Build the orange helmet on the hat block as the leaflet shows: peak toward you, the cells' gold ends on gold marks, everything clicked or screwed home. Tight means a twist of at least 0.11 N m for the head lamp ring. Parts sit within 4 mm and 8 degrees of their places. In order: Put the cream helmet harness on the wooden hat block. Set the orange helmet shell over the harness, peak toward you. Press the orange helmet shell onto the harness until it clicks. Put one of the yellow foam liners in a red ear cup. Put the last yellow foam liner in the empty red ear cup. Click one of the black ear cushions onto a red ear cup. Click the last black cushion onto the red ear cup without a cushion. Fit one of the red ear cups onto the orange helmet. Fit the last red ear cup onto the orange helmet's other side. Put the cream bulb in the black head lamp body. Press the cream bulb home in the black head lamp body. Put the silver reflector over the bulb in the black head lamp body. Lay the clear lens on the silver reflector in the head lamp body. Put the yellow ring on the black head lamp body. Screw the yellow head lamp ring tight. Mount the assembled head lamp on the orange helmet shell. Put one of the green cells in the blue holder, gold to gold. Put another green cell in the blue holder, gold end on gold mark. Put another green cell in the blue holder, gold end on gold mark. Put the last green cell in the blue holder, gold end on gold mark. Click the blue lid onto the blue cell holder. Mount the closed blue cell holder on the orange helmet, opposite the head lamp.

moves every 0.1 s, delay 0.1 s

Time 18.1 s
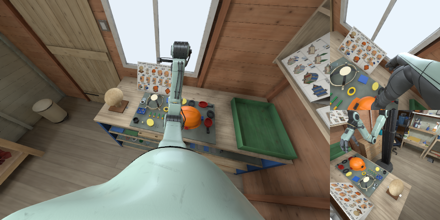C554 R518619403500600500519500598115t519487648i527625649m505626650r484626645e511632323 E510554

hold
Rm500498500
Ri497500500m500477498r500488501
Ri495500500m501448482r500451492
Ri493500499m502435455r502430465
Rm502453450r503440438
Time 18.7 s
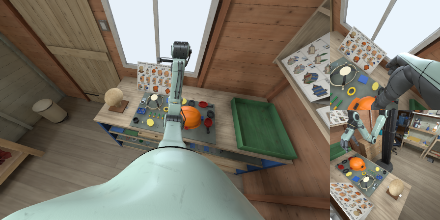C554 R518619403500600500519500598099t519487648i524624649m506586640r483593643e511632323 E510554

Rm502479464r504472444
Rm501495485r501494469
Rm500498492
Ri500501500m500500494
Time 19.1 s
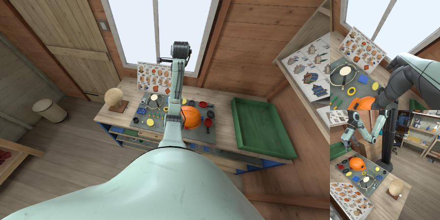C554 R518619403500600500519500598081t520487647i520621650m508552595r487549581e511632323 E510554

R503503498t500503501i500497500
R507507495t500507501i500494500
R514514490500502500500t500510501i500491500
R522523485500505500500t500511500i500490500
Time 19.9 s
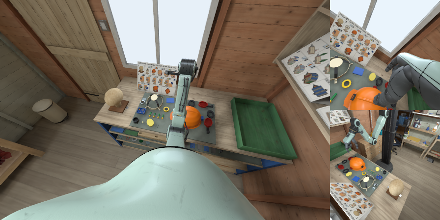C554 R533635392500600500537500593059t520503649i520607650m508552590r486548580e515643311 E510554

R532534478499528499500t501519500i501482500m500500497r500500497
R532534478499529499500t500501500i499500500m501500500r500500499
R530532480500527499500t499497500m500500501r500500501
R526528483500523499500
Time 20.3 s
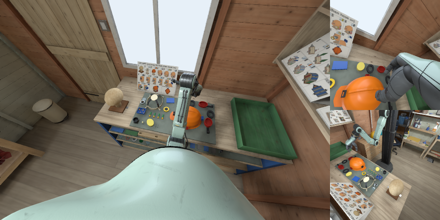C554 R547650382499600500572500569045t520512649i520599650m508552589r486548578e514652299 E510554

R519521487499518499500
R513513491499512499500t500499500
R507507496500506499500
R502502499
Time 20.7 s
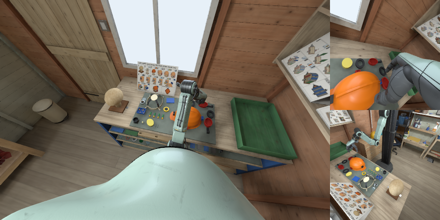C554 R555658376500600500586500551054t519506649i519605650m508552590r486548580e514656294 E510554

hold
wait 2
B500500501
B500500505
R500500500 B500500511
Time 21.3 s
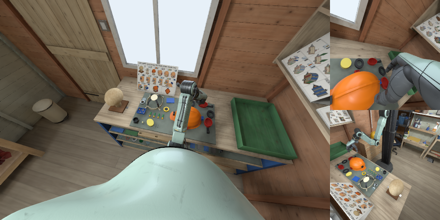C554 R555659376500600500586500550054t519506649i519605650m508552590r486548580e514656293 E510554

B500500518
B500500523
R499500500 B500500527
B500500532
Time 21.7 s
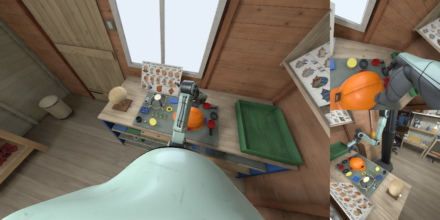C554 R555659376500600500586500550054t519506649i519605650m508552590r486548580e514656293 E510554

B500500537
R499500500 B500500542
B500500546
B500500550
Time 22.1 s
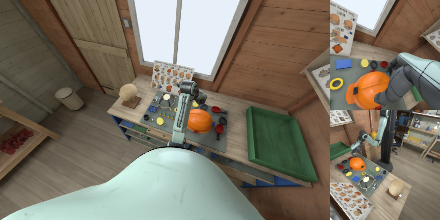C554 R555659376500600500586500550054t519506649i519605650m508552590r486548580e513656293 E510554

B500500553
B500500557
B500500559
R499500501 B500500562
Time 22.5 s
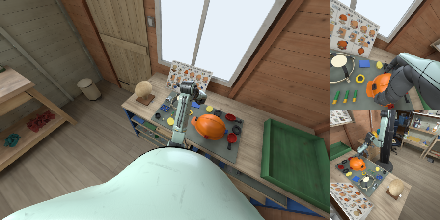C554 R555659376500600500586500550054t519506649i519605650m508552590r486548580e513656293 E510554

B500500564
B500500566
B500500567
B500500569
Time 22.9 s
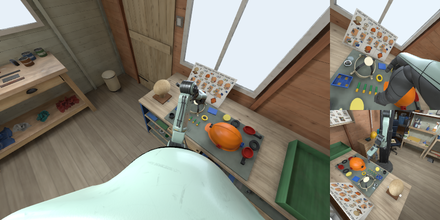C554 R555659377500600500586500550054t519506649i519605650m508552590r486548580e513656293 E510554

B500500569
B500500568
B500500568
B500500567
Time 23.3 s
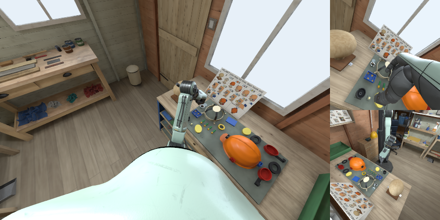C554 R555659377500600500586500550054t519506649i519605650m508552590r486548580e513656293 E510554

B500500566
B500500564
B500500562
B500500559
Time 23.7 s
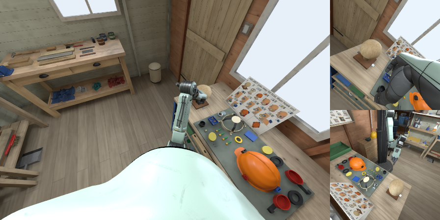C554 R555659377500600500586500550054t519506649i519605650m508552590r486548580e513656293 E510554

B500500556
B500500553
B500500549
B500500545
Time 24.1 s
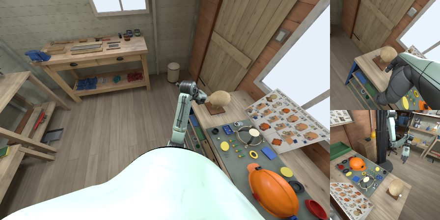C554 R555659377500600500586500550054t519506649i519605650m508552590r486548580e513656293 E510554

R501500499 B500500541
B500500536
B500500531
B500500526
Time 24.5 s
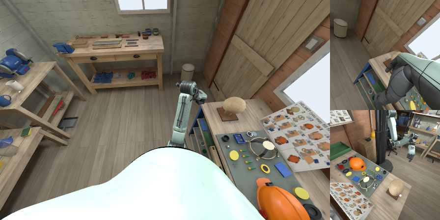C554 R555659376500600500586499550054t519506649i519605650m508552590r486548580e514656293 E510554

B500500522
B500500516
R501499500 B500500510
B500500505
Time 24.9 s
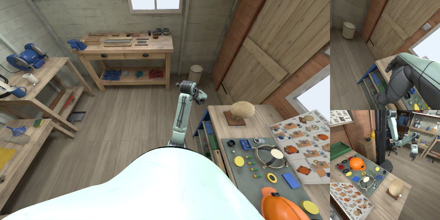C554 R555659376500600500586499550054t519506649i519605650m508552590r486548580e514656293 E510554

R501500500 B504500501
B513500500
B524500499
B535500499
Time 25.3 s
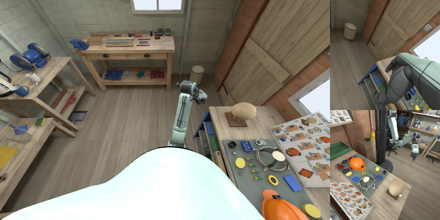C554 R555658377500600501586499550054t519506649i519605650m508552590r486548580e514656295 E510554

B544500499
B550500500
B554500500
B556500500
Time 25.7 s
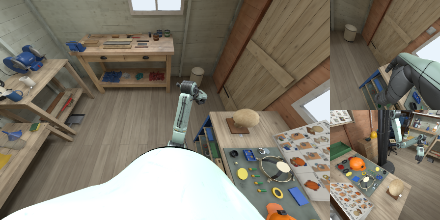C554 R555659376500600500586499550054t519506649i519605650m508552590r486548580e514656293 E510554

R500500500 B555500500
B550500500
B544500500
B536500500
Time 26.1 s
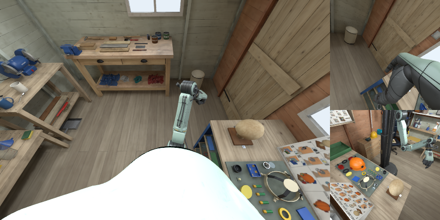C554 R555659376500600500586500550054t519506649i519605650m508552590r486548580e514656292 E510554

B526500500
B514500499
B504500498
B500500492
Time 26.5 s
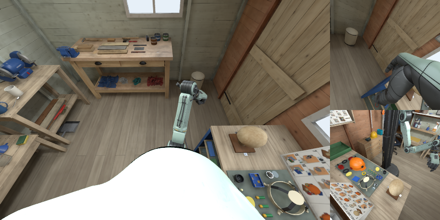C554 R555659376500600500586500550054t519506649i519605650m508552590r486548580e514656292 E510554

B499500482
B500500472
R502501501 B500500463
B500500455
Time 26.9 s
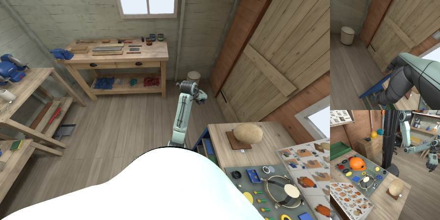C554 R555659377501600500586499550054t519506649i519605650m508552590r486548580e514656293 E510554

B500500449
B500500444
R501500499 B500500440
B500500438
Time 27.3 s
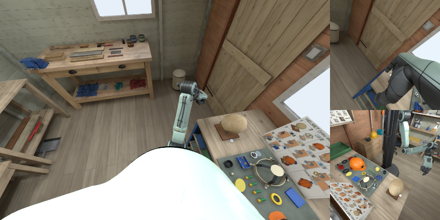C554 R555659376500600500586500550054t519506649i519605650m508552590r486548580e514656293 E510554

B500500438
R500500500500501500500 B500500438
B500500441
B500500446
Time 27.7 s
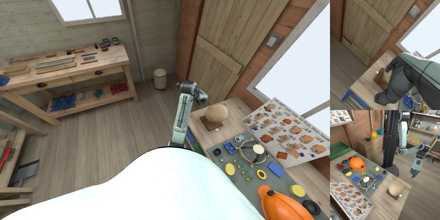C554 R556659376500600500587500550054t519506649i519605650m508552590r486548580e514656293 E510554

B500500452
B500500459
R499500500 B500500466
B500500475
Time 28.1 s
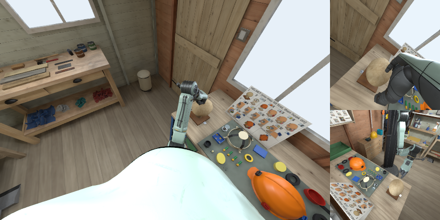C554 R556659376500600500587500549054t519506649i519605650m508552590r486548580e514656293 E510554

B500500485
R498499501500499500500
hold
R499500500
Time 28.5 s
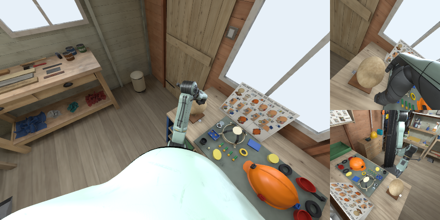C554 R555659376500600500587500550054t519506649i519605650m508552590r486548580e514656293 E510554

hold
hold
hold
E490499
E466498
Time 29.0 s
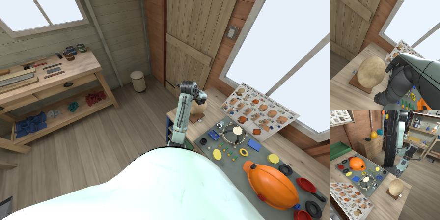C554 R555659376500600500586500550054t519506649i519605650m508552590r486548580e514656293 E510554

E433497
E402495
E382494
E378493
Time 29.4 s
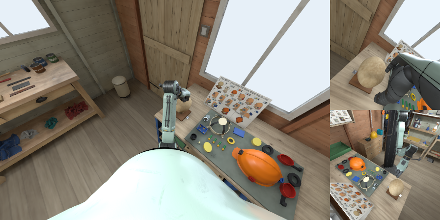C553 R519659386500600500572500569054t519506649i519605650m508552590r486548580e499656295 E496553

E391494
E420496
hold
hold
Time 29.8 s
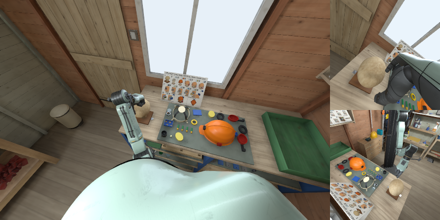C552 R445659377500600500531500595054t519506649i519605650m508552590r486548580e470657288 E468552

hold
hold
hold
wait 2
R506501503500503500500
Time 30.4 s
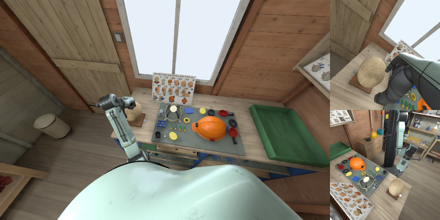C552 R436659373500600500525500597054t519506649i519605650m508552590r486548580e466657286 E464552

R514502506500506500500
R525503511500511500500
R535505516500517500500
R544507521500521500500
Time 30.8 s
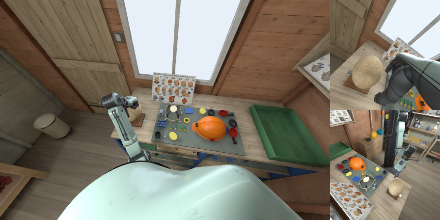C552 R442660376500600500534500594054t519506649i519605650m508552590r486548580e468657287 E464552

R549508524500524500500
R552509524500525499500
R553510524500525499500
R553510524500525499500
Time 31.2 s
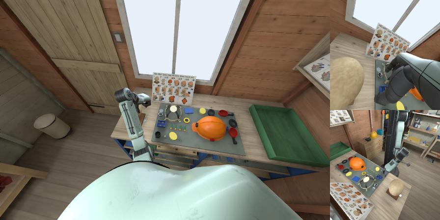C552 R463664386499600500565501576054t519506649i519605650m508552590r486548580e472655293 E464552

R553510524500525499500
R552511524501526499500
R551512524501526499500
R551513524500525499500
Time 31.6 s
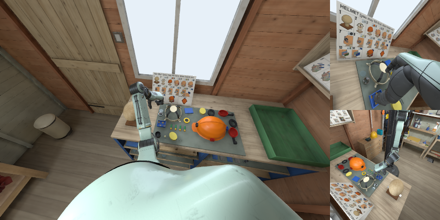C552 R487669396499600500589501545054t519506649i519606650m508553590r486548580e478649303 E464552

R549514523500523500500
R544515520501521500500
R538516517501520499500
R531518515501517499500
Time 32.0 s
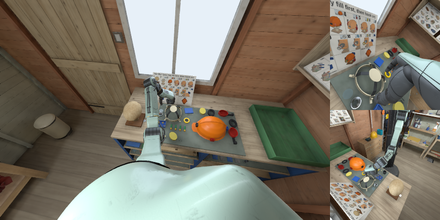C552 R509675405499600499599501511054t519506649i519606650m508552590r486548580e485639315 E464552

R524519512501514499500
R516517508500510500500
R507513504500505500500
R502508501
